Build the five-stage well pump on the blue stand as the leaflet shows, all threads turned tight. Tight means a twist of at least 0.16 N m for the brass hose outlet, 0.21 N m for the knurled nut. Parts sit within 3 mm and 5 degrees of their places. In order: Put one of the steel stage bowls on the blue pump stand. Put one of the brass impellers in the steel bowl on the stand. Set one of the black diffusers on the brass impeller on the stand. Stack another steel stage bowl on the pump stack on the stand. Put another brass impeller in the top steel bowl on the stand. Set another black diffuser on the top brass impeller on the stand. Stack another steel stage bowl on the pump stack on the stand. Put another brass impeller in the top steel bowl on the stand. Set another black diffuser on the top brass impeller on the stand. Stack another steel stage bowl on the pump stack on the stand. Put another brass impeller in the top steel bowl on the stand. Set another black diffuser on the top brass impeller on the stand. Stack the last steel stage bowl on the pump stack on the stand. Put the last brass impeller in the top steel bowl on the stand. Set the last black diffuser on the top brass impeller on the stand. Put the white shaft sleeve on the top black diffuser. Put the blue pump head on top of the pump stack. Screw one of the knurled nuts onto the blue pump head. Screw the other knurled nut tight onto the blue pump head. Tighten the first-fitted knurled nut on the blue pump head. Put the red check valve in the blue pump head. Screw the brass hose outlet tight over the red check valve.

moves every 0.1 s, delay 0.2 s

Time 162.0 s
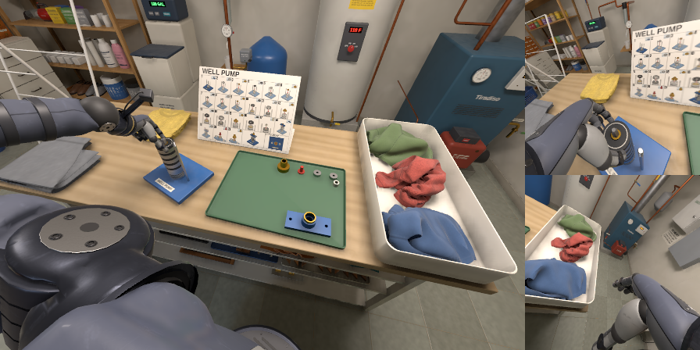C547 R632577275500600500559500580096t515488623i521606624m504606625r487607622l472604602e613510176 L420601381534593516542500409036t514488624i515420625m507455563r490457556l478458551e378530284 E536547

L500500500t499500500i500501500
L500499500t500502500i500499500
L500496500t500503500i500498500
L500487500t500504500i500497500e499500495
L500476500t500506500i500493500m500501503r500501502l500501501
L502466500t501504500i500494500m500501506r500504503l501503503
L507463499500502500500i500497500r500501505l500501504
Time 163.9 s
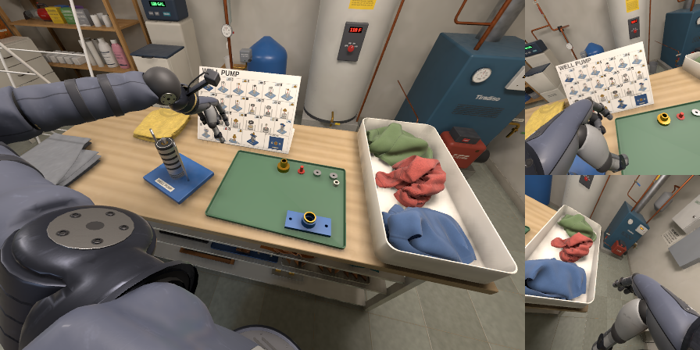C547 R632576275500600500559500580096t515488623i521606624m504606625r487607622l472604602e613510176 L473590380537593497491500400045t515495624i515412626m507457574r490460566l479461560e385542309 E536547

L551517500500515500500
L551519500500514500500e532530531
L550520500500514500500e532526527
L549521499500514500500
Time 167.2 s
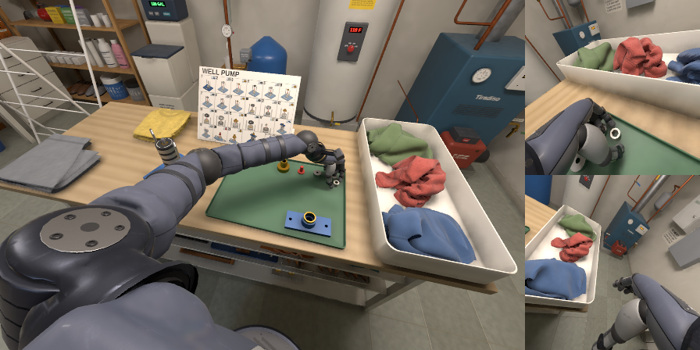C547 R632577275500600500559500580096t515488623i521606624m504606625r487607622l472604602e613510176 L565640371522593470420500440018t515477624i515432625m507457574r490460566l479461560e461589340 E536547

Lt500495500i500505500
Lt500495500i500505500
Lt500495500i500505500
Lt500496500i500505500
Lt500496500i500505500
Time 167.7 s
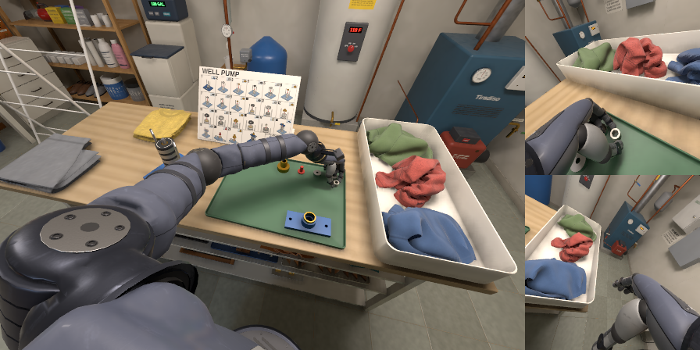C547 R632577275500600500559500580096t515488623i521606624m504606625r487607622l472604602e613510176 L565640371522593470420500440011t515472624i515436626m507457574r490460566l479461560e461589340 E536547

Lt500498499i500503499
Lt500494498i501506498m500500499r500500499l500500499
Lt501490497i502510497m500500497r500500497l501500497
Lt501488497i502511497
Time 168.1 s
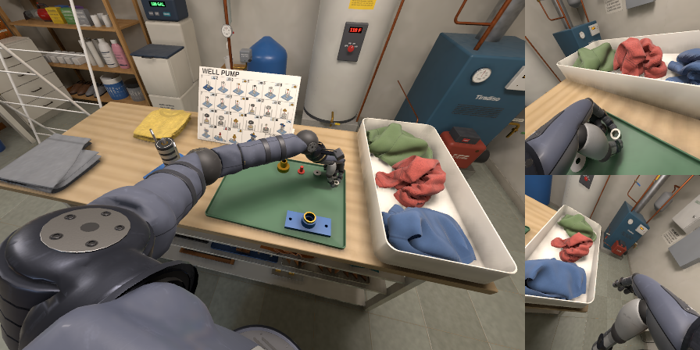C547 R632577275500600500559500580096t515488623i521606624m504606625r487607622l472604602e613510176 L565640371522593470420500440008t515470624i515438626m507457574r490460566l479461560e461589340 E536547

L500498500i502511496m500500497r500500497l501499497
L500488500m500500497r500500497l501500497
L499476500500499500500m500500497l500500498
L493467500500498500500t501488497m500500497r500500497l500500498
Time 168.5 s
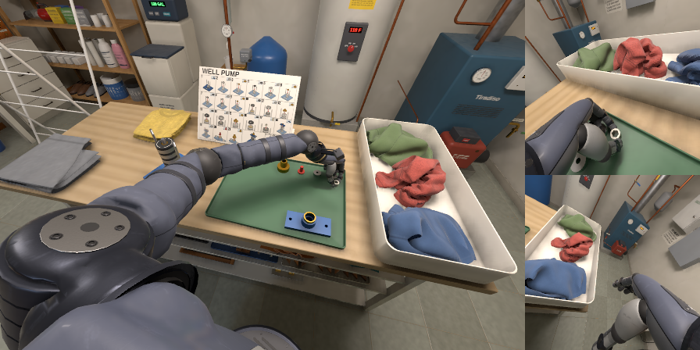C547 R632577275500600500559500580096t515488623i521606624m504606625r487607622l472604602e613510176 L565639371522593470420500440006t515469624i516440625m507457571r490460562l479461556e461589340 E536547

L485464501500496500500e480483508
L473465501500493500500m500500497r500499497l500499498
L461469501500490500500
L454473502500488500500i501511497m500500497l500499498
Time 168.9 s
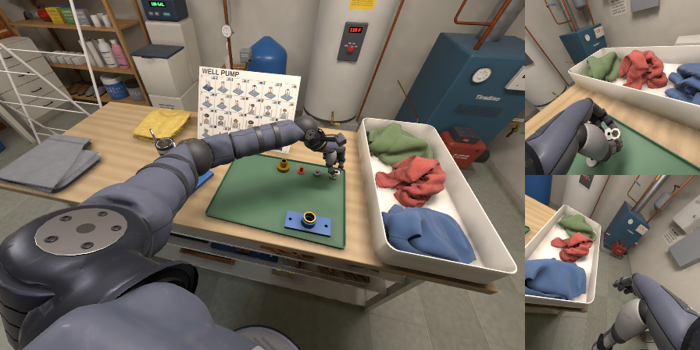C547 R632577275500600500559500580096t515488623i521606624m504606625r487607622l472604602e613510176 L561625372524593472423500436006t515469624i516439625m507457567r490460559l479461553e456584343 E536547

L451476502500487500500m500499498r499499499
L450477503499487500500
L450478502499487500500
L450478502499487500500t501489497m500499499r500499499l500499500
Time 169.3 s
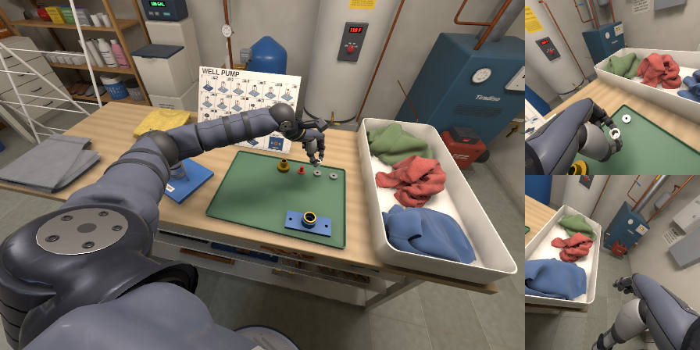C547 R632577275500600500559500580096t515488623i521606624m504606625r487607622l472604602e613510176 L542613373529593477436501423006t515469624i515439625m507456564r490458557l478459551e437578343 E536547

L450477502499487500500
L450478503499487501500
L451478503500487501500
L450479502500487500500
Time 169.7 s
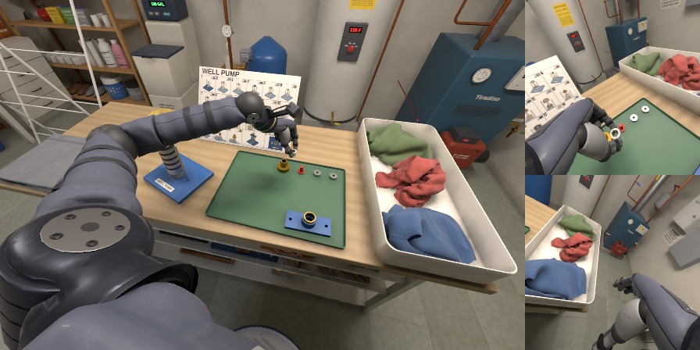C547 R632577275500600500559500580096t515488623i521606624m504606625r487607622l472604602e613510176 L523605374533593482451501413007t515469624i515439625m507455563r490458556l478459551e418571338 E536547

L449480502499487500500
L448482502499487500500
L448484502500487501500
L448486502500486501500
